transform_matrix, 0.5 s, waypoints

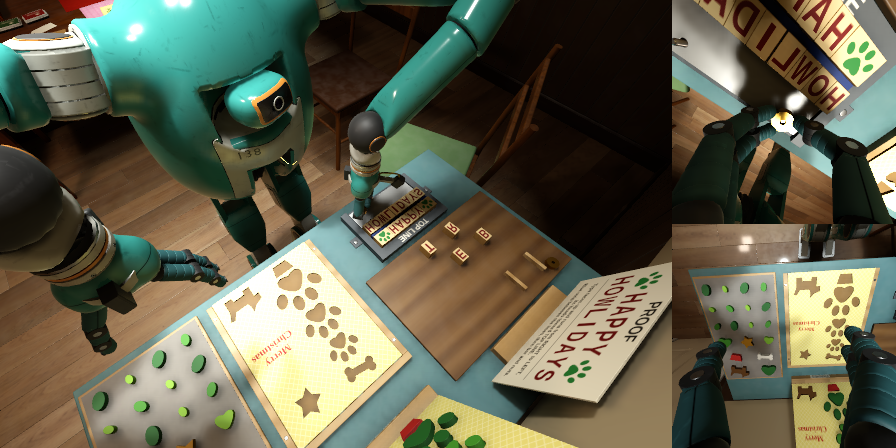R 371 -289 265, 0 0 -100, 0 100 0, 126, tips 0 -75 146, 12 74 147, -12 74 147. L 305 121 36, -1 -1 -100, 60 -80 0, 17, tips 0 18 145, 12 -16 147, -12 -16 146. Base. Camera 617 -188 664, -43 32 -85, 63 78 -3
right matrix: -1.000 0.002 0.000 0.371 0.002 1.000 0.001 -0.289 0.000 0.001 -1.000 0.265; gripper: 0.126; thumb: 0.000 -0.075 0.146; index: 0.012 0.074 0.147; middle: -0.012 0.074 0.147
left matrix: 0.803 0.595 -0.009 0.305 0.595 -0.804 -0.006 0.121 -0.011 0.000 -1.000 0.036; gripper: 0.017; thumb: 0.000 0.018 0.145; index: 0.012 -0.016 0.147; middle: -0.012 -0.016 0.146
base: 0.000 0.000 0.000

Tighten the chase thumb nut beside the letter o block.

left matrix: 0.887 -0.462 -0.008 0.304 -0.462 -0.887 -0.002 0.121 -0.006 0.006 -1.000 0.035; gripper: 0.003; thumb: 0.000 0.009 0.142; index: 0.012 -0.010 0.145; middle: -0.012 -0.010 0.144
